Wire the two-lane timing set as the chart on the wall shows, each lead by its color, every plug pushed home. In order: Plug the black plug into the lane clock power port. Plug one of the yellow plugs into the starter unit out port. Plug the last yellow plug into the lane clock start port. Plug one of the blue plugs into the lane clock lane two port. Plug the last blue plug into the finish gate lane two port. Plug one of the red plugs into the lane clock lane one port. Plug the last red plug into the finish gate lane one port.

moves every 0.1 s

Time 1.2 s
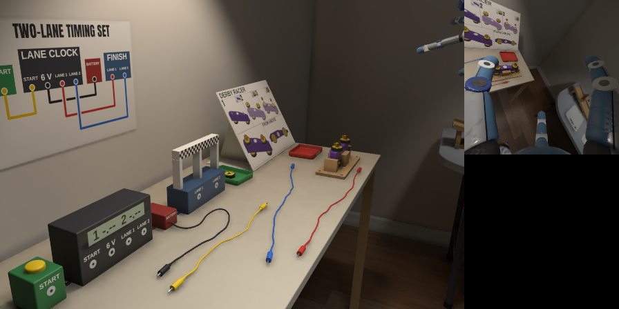C518 R649512532476533591596494527142t500418647i571541647m429541647e740473453

Rt500501500i499499500m501499500
Ri496498501m504498501
Rt500520506i483490505m517490505
Rt500525507i483490505m517490505
Rt500525506i483490504m517490504
Rt500529501i483490502m517490502
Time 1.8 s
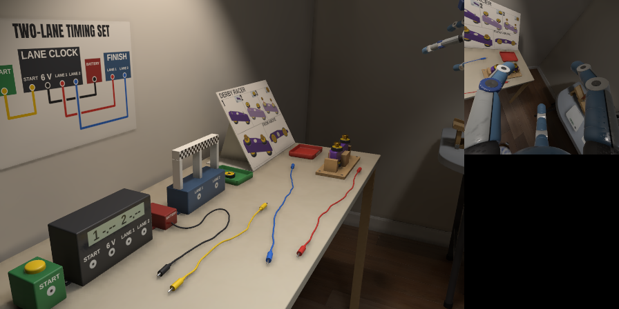C518 R649512532476533591596494527106t500441653i554531652m446531652e740473453

Rt500532497i483490501m517490501
Rt500532494i483490500m517490500
Rt500531490i483490498m517490498
Rt500529486i483490497m517490497
Rt500527484i483491496m517491496
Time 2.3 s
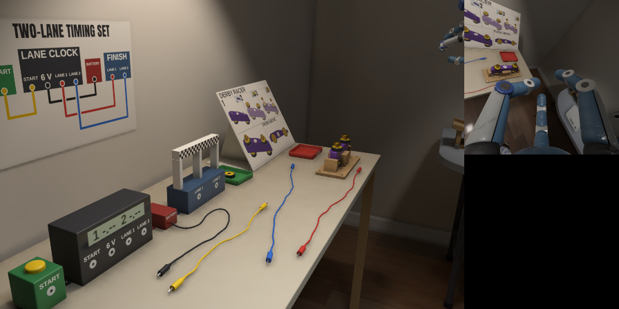C518 R649512532476533591596494527029t500494641i527515650m473515650e740473453

Rt500524481i486492497m514492497
Rt500520481i487493497m513493497
Rt500517483
Rt500514485 B501502500
Rt500511482 B505507500
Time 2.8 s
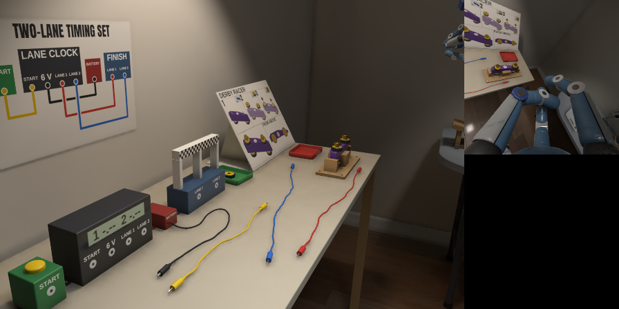C518 R649512532476533591596494527017t500521617i512507647m488507647e740473453

Rt500507489 B511515500
Rt500503494 B516523500
Rt500500496 B521530500
B525536500
Rt500500497 B529542500
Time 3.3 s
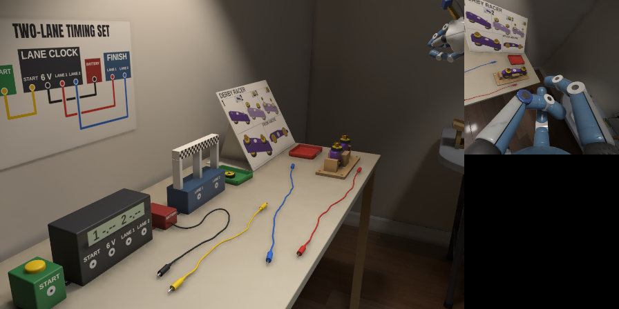C518 R632512524476533591596494527020t500527603i512507647m488507647e726473446

Rt500500496 B532547500
Rt500500496 B536551500
B538554500
B540558500
Rt500500501 B541560500
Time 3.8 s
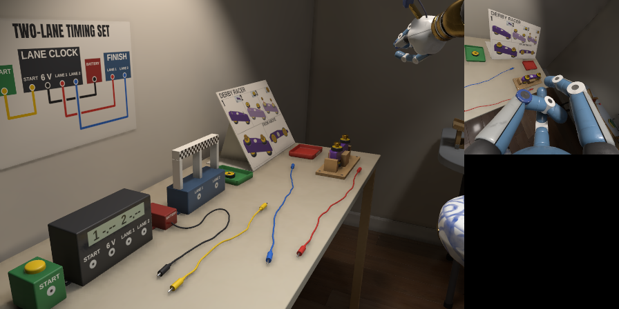C518 R605512509476533591596494527020t500528599i512507647m488507647e696473430

B541559500
Rt500500502 B541559500
B539556500
Rt500501502 B538554500
Rt500501502 B535550500
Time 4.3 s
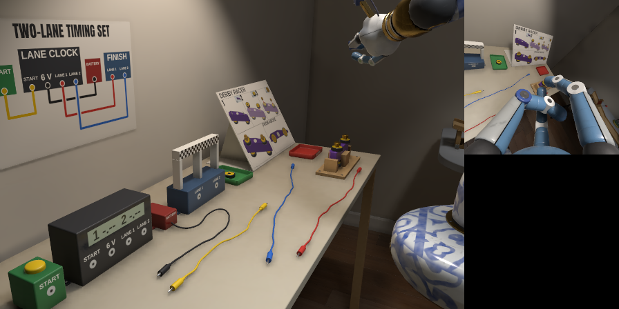C518 R573512492476533591596494527020t500528601i512507647m488507647e664473413

B532545500
Rt500500499 B527539500
Rt500499498 B523533500
Rt500499498 B519527500
B514519500
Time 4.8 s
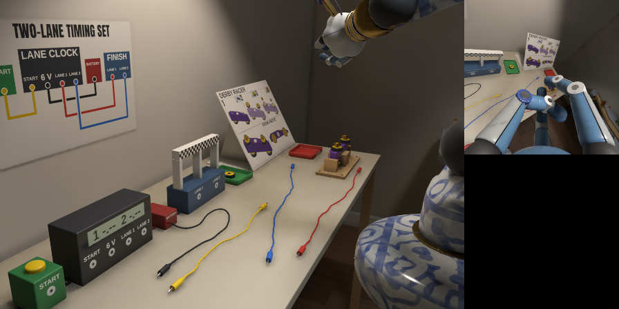C518 R550512481476533591596494527020t500528600i512507647m488507647e642473402

B508512500
Rt500500501
hold
Rt500501502
hold
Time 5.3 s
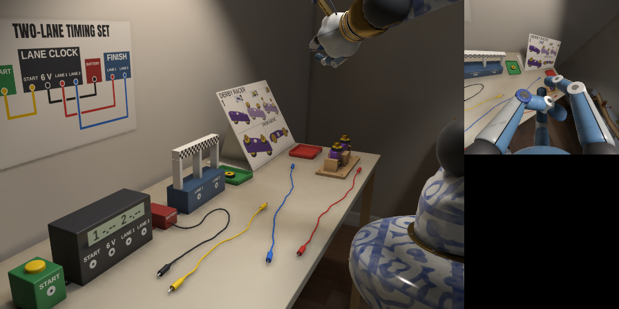C518 R548512480476533591596494527021t500528602i512507647m488507647e639473401

hold
Rt500500498
hold
Rt500499498
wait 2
Rt500500501
R495499500500499500500
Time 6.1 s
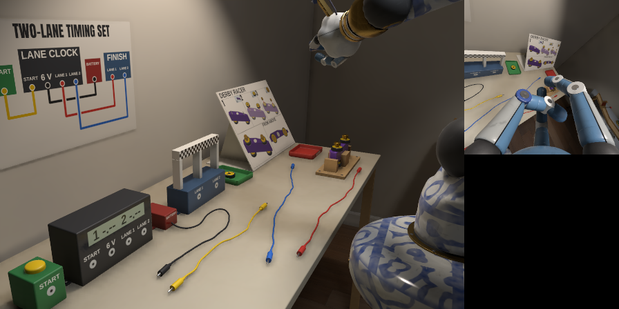C518 R548512480476533591596494527020t500528600i512507647m488507647e639473401

R485497501501497501500t500501502
R472495501501493503500
R459495500501490504500e477490501
R446495498500487504500t500499499e467487501
R433499495499483503500t500499498e459486505
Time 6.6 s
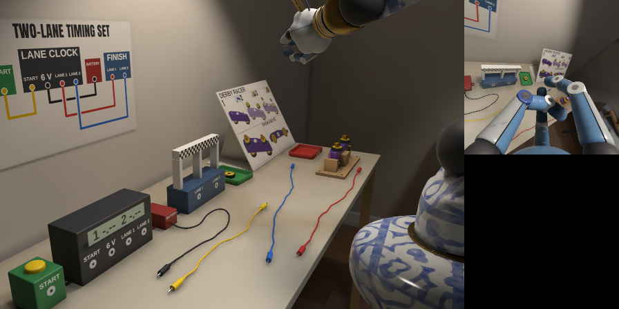C518 R527510479460531586591498542021t500528601i511507647m489507647e629468402

R424505492497480503500e454487508
R417514488495477503500e447489510
R412525482491475501500e441493513
R413538476488474498500t500500501
R417550471484473496500
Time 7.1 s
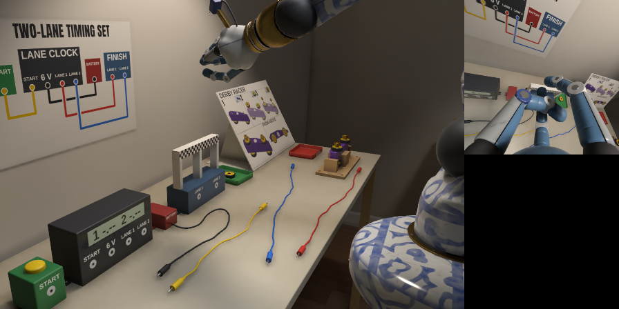C518 R482523471430542558567508574020t500528601i511507647m489507647e599463409

R426564467481473492500t500501502
R439575464478474488500
R454581463476477485500e436522528
R469584463474479482500t500500498
R486584466474482480500t500499498e445533531
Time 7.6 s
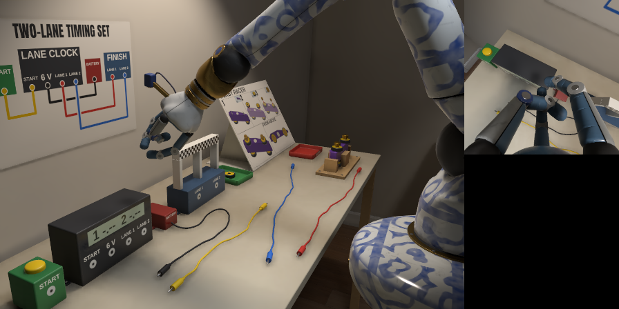C518 R457565451432573505539529588021t500528601i511507647m489507647e564472421

R499577471475484479500t500499498e452537532
R510564481476486478500e461537532
R517545494479489479500e471533529
R520528503483491482500t500500501
R521518508487493485500
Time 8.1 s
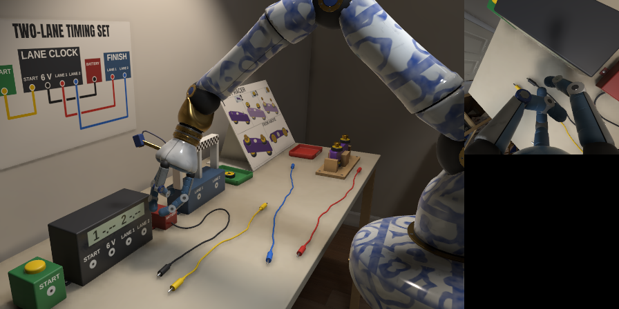C518 R464592444464587465535547581020t500528600i511507647m489507647e546489435

R519511509490494488500t500501502
R516507508493496490500
R511505506495497493500
R506503503497499496500t500500499
R503501501499500498500t500499498
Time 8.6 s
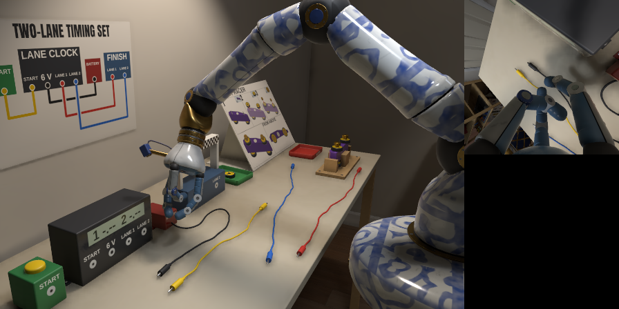C518 R470595447478586455538550578021t500529601i511507647m489507647e543496440

hold
hold
hold
R501513492500499500500
R502526484t500500501e495507502
R502530482
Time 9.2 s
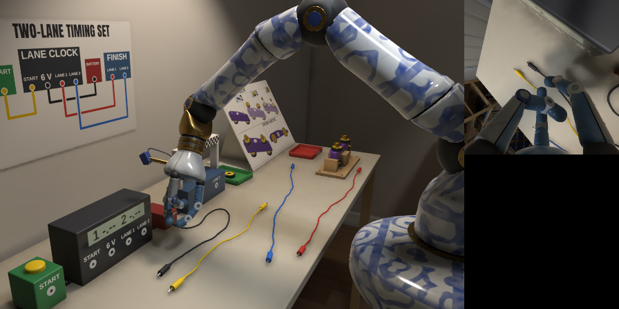C518 R471600444479587455537550578020t500528600i511507647m489507647e541497441

R502524486t500501502
R502517490
R501511493t500500498
R501506496
R501502498
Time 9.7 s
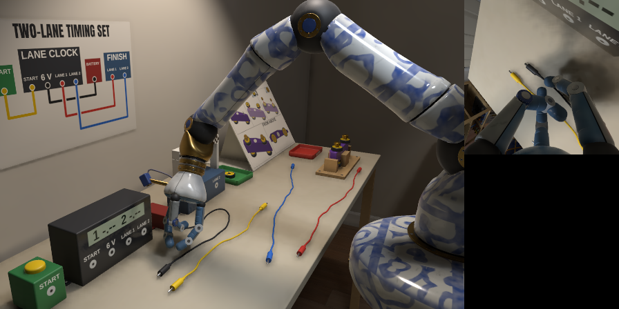C518 R471609439479587455537550578020t500528600i511507647m489507647e539500441

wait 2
Rt500500501
hold
R500501499t500500502
R498506492500499500500t500500502
R495512485
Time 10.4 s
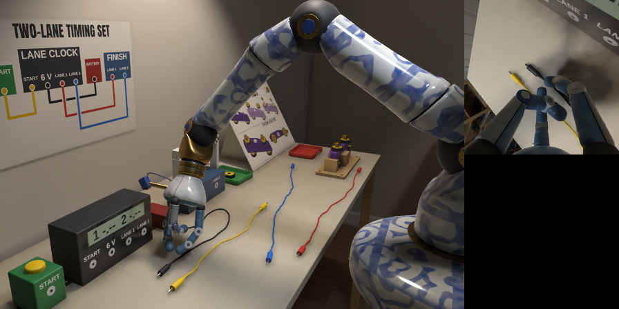C518 R471610438479587455537550578020t500528601i511507647m489507647e539501440

R495513484t500500498
R497511488
R498508493
R498506496
R499504498
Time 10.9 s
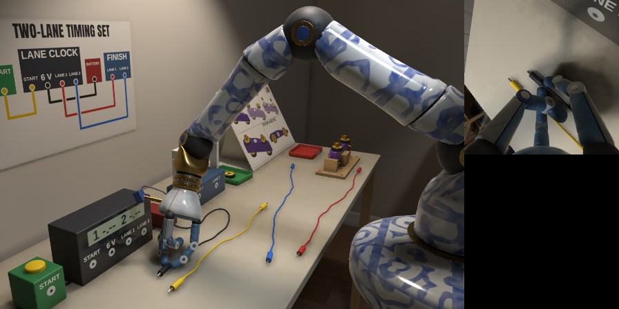C518 R469615432479587455536550579019t500528599i511506646m489506647e536504439

R500503499t500500501i501500500
Ri502501500m499501500
Rt500500502i503503501m498502501
Rt500500502m496504501
Ri504505502m495505502
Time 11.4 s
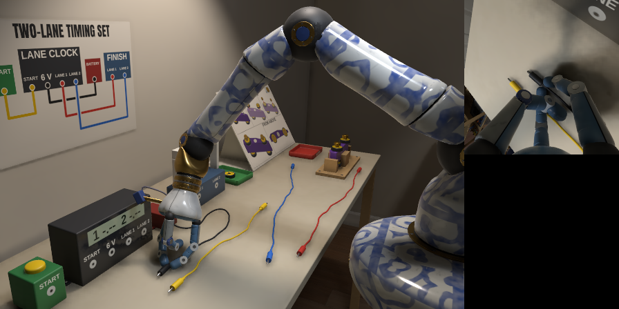C518 R469615432479587455536550579019t500528601i511506646m489506646e536504439

Rt500500498i505506503m494506503
hold
R500503500
hold
Ri501500501m500500501
Rt500500501i502500502m500500502
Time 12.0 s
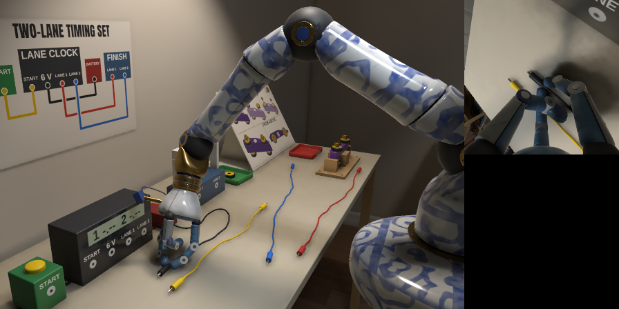C518 R469615432479587455536550579019t500528599i511506646m489506646e536504439

hold
R500503499t500500502i503502503m499503503
Rt500500502i504504504m498506503
Ri505507504m496508503
Rt500500498i498503502m503504501
Ri486494492m513495492
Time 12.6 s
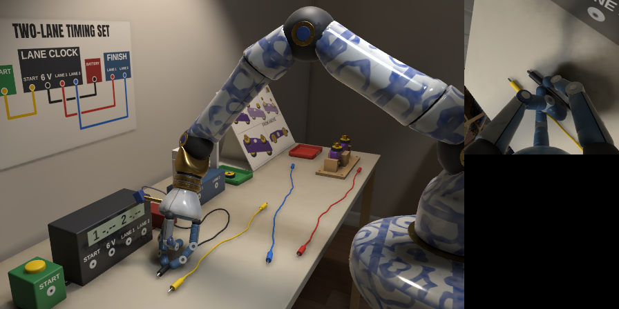C518 R469615432479587455536550579018t500528602i510505647m490505647e536504439

hold
Ri489496493m511496493
Ri491500496m509500496
Rt500500501
hold
hold
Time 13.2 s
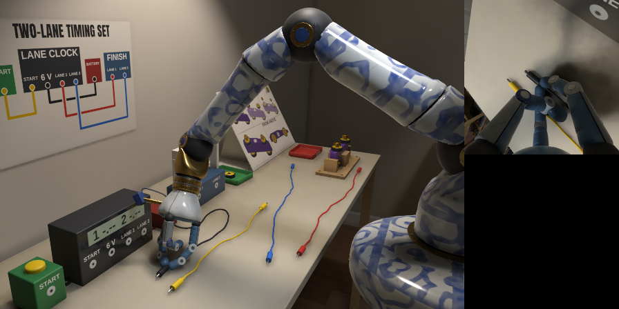C518 R469616432479587455536550579014t500528600i508501645m492501645e535504439

hold
hold
hold
R500489499500507500500
R500478497500514500500
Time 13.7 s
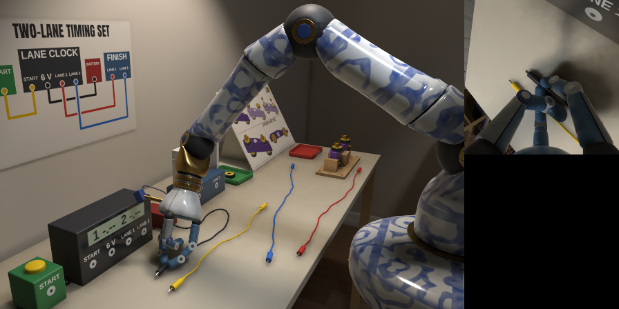C518 R469615432477587455539550577014t500528600i508502645m492502645e536503439

R500475494500521500500
R500480492500526499500
R499486491500528499500
R499490491500528500500
R499494490500529501500
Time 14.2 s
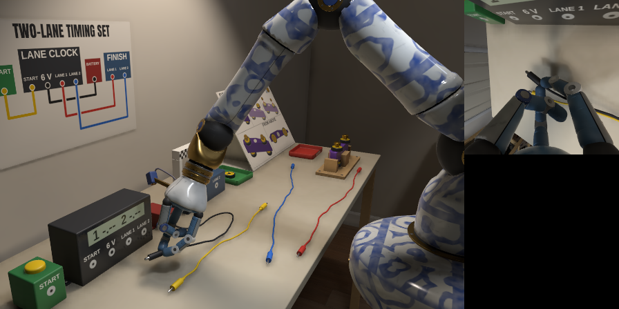C518 R468605428460586469569550552014t500528600i508502645m492502645e544490431

R499497489501529501500
R499499489501528500500
R498500489500529500500
R497501490500529500500
R497501491501529500500e501506517
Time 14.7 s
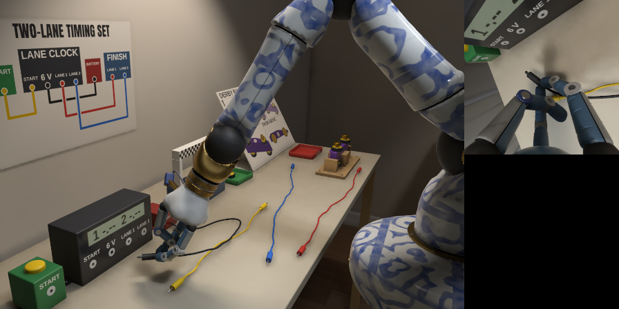C518 R466605423449586497586551505014t500528600i508502645m492502645e547486428

R493501492501528500500
R490502495501528500500
R487504497500525499500
R485505500500523499500
R484506504500518499500
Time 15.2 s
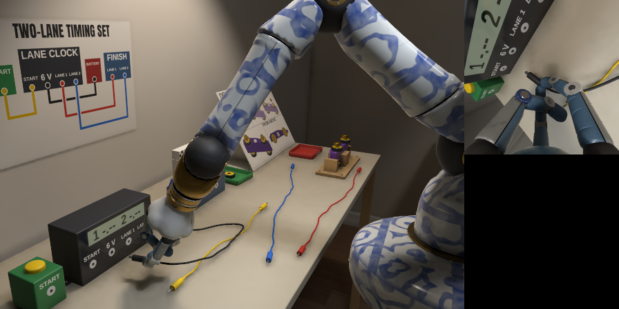C518 R461607422453587518581550469014t500528600i508502645m492503645e541491427

R485506505500513499500
R487505505500509499500
R490503504501506500500
R494502503
R497500502
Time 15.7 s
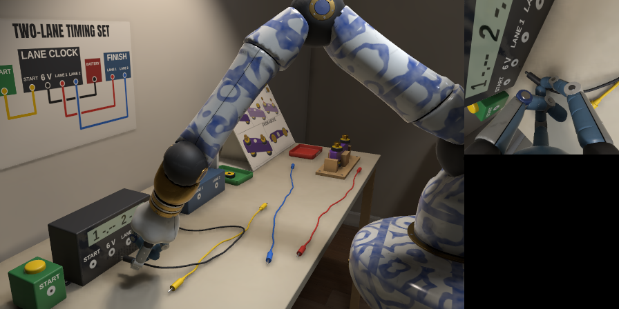C518 R455609425458587525575549457014t500528600i508502645m492503645e536497426

hold
hold
hold
R492498505499503501500
R484497509499506501500
R487498507500505500500
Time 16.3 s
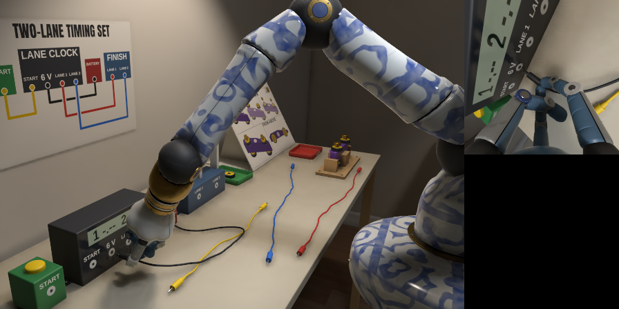C518 R452608426458587526573550453014t500528600i508502645m492503645e535499427

R494499503
R497499502
R497500502
R497500502
R497499501
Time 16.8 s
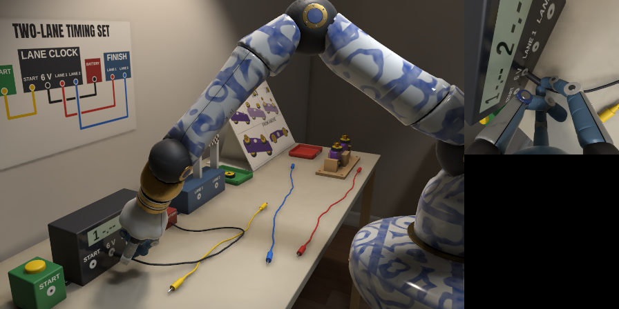C518 R449608428459587527573550452014t500528600i508502645m492503645e534500428

R497499502
hold
hold
hold
hold
R497499501
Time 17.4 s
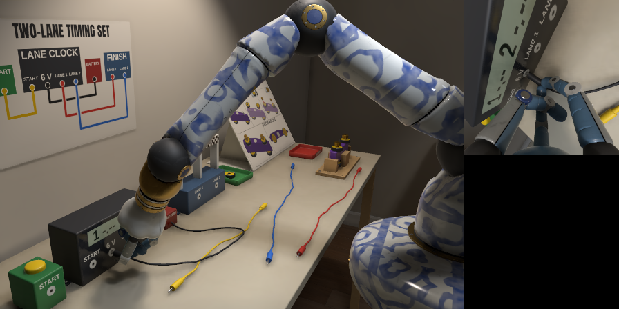C518 R449608428459587527573550452014t500528600i508503646m492504645e534501428

R494498502
R493498503
R493498503
R493499504
R493499504500500501500
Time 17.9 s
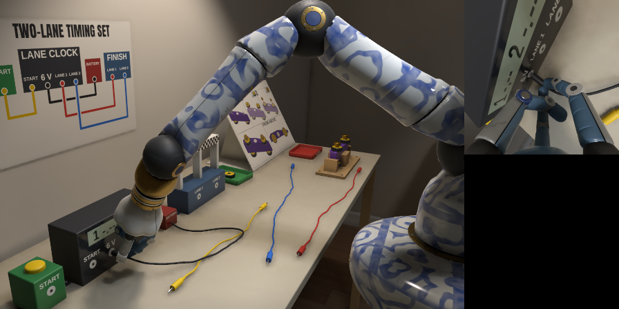C518 R447607429459587527573549452018t500528600i508508646m492508646e533502429

R493499505
R493500505
R493500505t500500501i491492495
R493500504t500500502
R494499504
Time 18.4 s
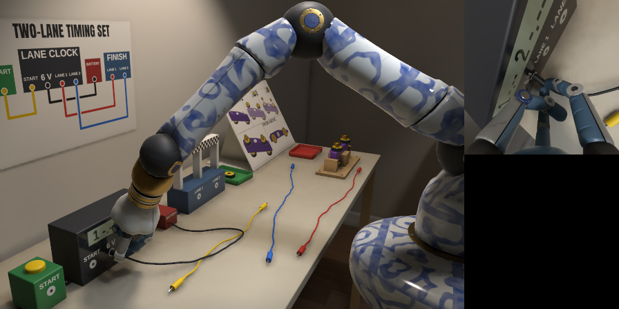C518 R445607429459587527573549452019t500528601i508510647m493510646e533502429

R494500505t500500498m507491495
R494500504
R494500504
hold
hold
R500502501
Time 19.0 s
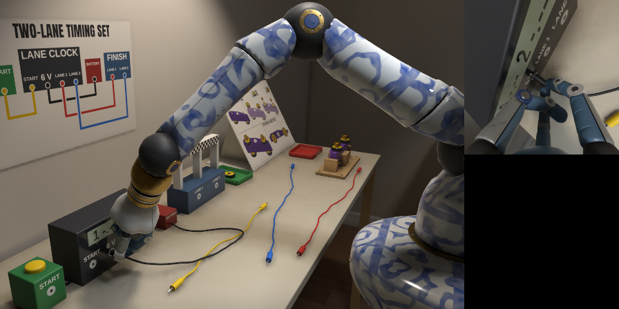C518 R445607430459587527573549452021t500528599i508511647m493512646e533503430

R504503498
R506503497
R505502498t500500503i491496496m507495496
Rt500500502m508498496
R501500499t500500499i492501496m508500496
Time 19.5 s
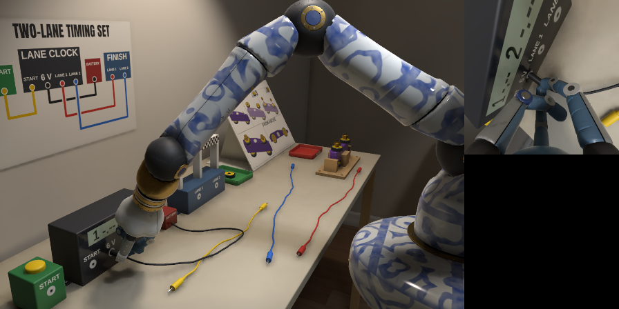C518 R447608429458587527572550452013t500528601i506502645m493504645e533501428

Ri491501496m507501497
Ri491500495
Ri506503500m494503500
hold
Rt500500501i506504500m494503500
Rt500500502i505503501m495503501
